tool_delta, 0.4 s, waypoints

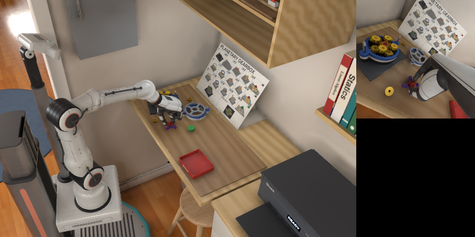R -33 1201 1331, 0 100 0, 89 0 46, 12, tips 21 42 177, 22 90 178, 9 61 106, -14 57 93, -30 55 85. Base. Camera 1245, 1 67 75, 100 -1 0

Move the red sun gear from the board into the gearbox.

R500500499500500500494t500505499i501494500m500501499r500500500l500501499 B499500500
